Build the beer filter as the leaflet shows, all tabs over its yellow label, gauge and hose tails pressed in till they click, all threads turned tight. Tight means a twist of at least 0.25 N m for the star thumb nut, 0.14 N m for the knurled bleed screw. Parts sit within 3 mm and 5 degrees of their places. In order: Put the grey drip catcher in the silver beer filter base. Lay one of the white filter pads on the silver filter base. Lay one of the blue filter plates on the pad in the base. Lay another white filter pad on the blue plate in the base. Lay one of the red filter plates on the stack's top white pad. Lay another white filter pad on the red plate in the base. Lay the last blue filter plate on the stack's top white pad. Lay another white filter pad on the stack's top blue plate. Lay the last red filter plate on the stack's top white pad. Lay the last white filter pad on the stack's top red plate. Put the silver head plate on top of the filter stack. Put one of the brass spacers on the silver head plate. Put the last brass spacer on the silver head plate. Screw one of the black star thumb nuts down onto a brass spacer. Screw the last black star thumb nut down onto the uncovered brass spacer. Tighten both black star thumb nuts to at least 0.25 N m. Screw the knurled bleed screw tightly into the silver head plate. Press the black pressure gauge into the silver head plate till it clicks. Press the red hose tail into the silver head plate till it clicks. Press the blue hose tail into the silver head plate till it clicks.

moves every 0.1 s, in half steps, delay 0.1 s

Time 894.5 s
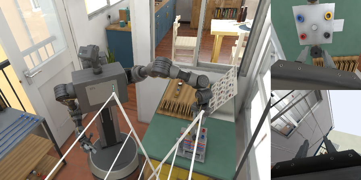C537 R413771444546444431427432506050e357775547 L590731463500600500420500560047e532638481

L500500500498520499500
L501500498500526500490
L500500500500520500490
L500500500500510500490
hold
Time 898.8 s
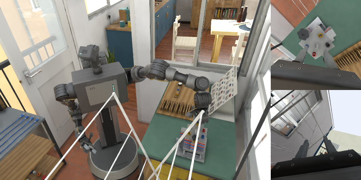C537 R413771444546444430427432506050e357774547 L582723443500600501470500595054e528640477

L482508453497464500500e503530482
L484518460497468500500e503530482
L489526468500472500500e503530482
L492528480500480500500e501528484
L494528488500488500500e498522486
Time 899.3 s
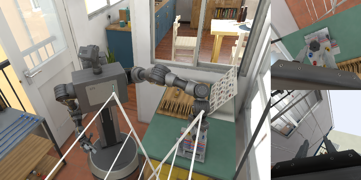C537 R413771444546444430427432506050e357775547 L577727431500600500440500580054e528648472

L496522495
L500514497500500500460
L502508501500508500460
L502502501497516500460
L499498502499526502500
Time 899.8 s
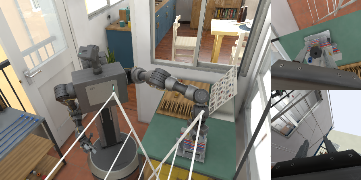C537 R413771444546444430427432506050e357775547 L577732429500600500440500580047e528651471

L497498500500530500460
L497498500500522500500
hold
hold
hold
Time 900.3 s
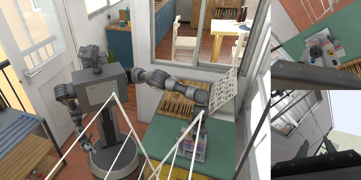C537 R413771444546444430427432506050e357775547 L577732429500600500454500589038e528652470

hold
L500500500501528498500
L500500500500558500500
L497502500500580500500
L497504500500590500500e496508495
L497504500500586500500
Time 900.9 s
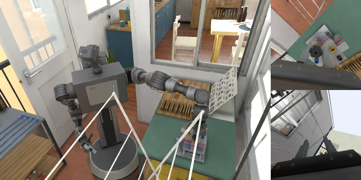C537 R413771444546444430427432506050e357775547 L577732429500600500495500600040e528654469

L500504500500570500500e500502500
L502504501500542500500
L500504500500518500500
hold
hold
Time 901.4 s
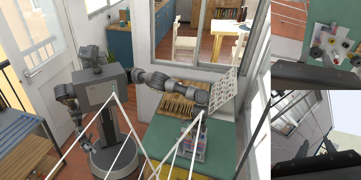C537 R413771444546444431427432506050e357775547 L577732429500600500535500594039e528654469

hold
L502504501500502500515
hold
hold
hold
hold
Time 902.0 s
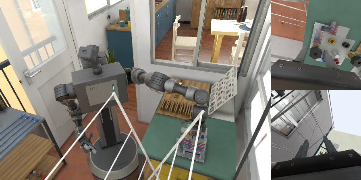C537 R413771444546444430427432506050e357775547 L577733430500600500536500593054e528655469

hold
L500496500
L500490500
L502480504500498500500
L504472512500492500500
L507468522500484500500
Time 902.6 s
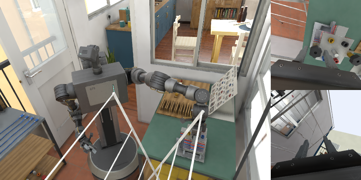C537 R413771444546444430427432506050e357775547 L577730430500600500535500594054e528652470

L511470532500476500500
L518472547502468501500
L520480555500464500500
L523490555500462500500
L520496551500462500500
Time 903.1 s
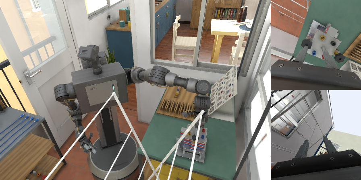C537 R413770444546444431427432506050e357775547 L581724440500600500512500599054e527647473

L521498554502464501500
L520498555502464501500
L521502554500462500500e505482513
L520506548501462498500
L516512543501464498500
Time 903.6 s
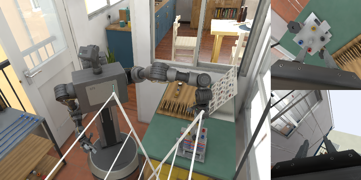C537 R413771444546444431427432506050e357775547 L586723454500600500477500597054e528642476

L514520536500470500500
L510526527500476500500
L507528517500484500500
L504524508500492500500
L502518501
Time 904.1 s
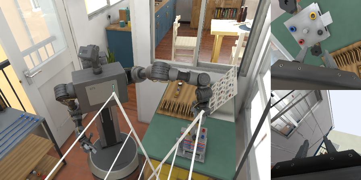C537 R413771444546444431427432506050e357775547 L590729463500600500452500588054e530643476

L500512500500504500460
L500504500500512500460
L500500500500522500460
L498498499501530498460
L498498499501528498500
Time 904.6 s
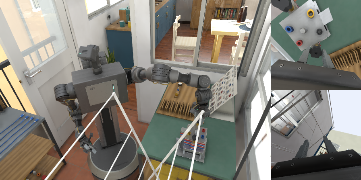C537 R413771444546444431427432506050e357775547 L590732463500600500461500592039e530646475

L498498499500516500500
hold
hold
hold
hold
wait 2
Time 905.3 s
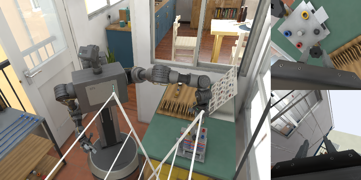C537 R413771444546444431427432506050e357775547 L590732463500600500470500596039e530646474

L500498500500506500500
L500500500500528500500
L500502500500556500500
L500502500500576500500e501508496
L498504499500588500500e502500501
L498504499500586500500
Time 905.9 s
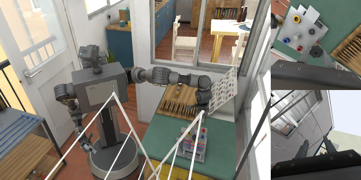C537 R413771444546444430427432506050e357774547 L590732463500600500504500600040e530647473

L500506500500570500500e500506497
L500506500500542500500
hold
L500504500
hold
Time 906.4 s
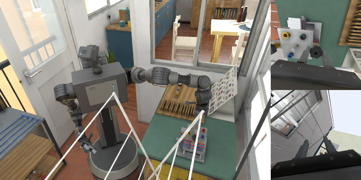C537 R413771444546444431427432506050e357775547 L590732463501600500551500586039e530648473

hold
hold
L500504500502502501515
hold
hold
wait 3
